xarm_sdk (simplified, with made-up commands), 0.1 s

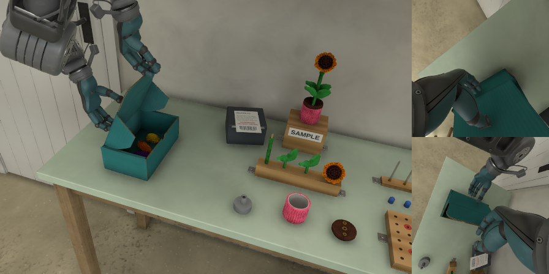R 313 105 1065, -50 -53 -69, 71 20 -67, 13, tips 15 33 125, 21 62 125, 4 60 125, -13 61 122. L 399 184 893, -63 -68 -38, -19 -34 92, 66, tips 15 -6 125, 21 -88 125, 4 -87 125, -12 -88 121. Base. Camera -440 314 1452, 71 -35 -61, -40 -91 5
right.set_servo_cartesian([312.5, 105.1, 1064.6, -135.5, 15.9, 121.0])
right.set_gripper_position(115)
right.move_thumb(15.0, 33.1, 124.7)
right.move_index(21.4, 62.1, 125.1)
right.move_middle(4.0, 60.1, 125.2)
right.move_ring(-12.7, 60.7, 121.8)
left.set_servo_cartesian([399.5, 183.7, 893.3, 112.4, 4.7, -40.9])
left.set_gripper_position(585)
left.move_thumb(14.8, -6.4, 124.5)
left.move_index(21.1, -87.7, 125.3)
left.move_middle(4.2, -87.3, 125.3)
left.move_ring(-12.1, -87.5, 121.2)
base.move(0.0, 0.0, 0.0)

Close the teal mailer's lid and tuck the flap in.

right.set_servo_cartesian([315.0, 107.6, 1057.6, -135.4, 15.7, 121.0])
right.set_gripper_position(39)
right.move_thumb(15.0, 37.2, 124.6)
right.move_index(21.4, 58.1, 125.1)
right.move_middle(4.1, 55.1, 125.2)
right.move_ring(-12.7, 55.7, 121.7)
left.set_servo_cartesian([396.0, 179.9, 892.8, 110.6, 4.8, -41.0])
left.move_thumb(14.8, -6.5, 124.5)
left.move_index(20.7, -88.4, 125.1)
left.move_middle(4.2, -87.0, 124.9)
left.move_ring(-12.1, -87.3, 122.1)
base.move(-0.1, -0.1, 0.0)
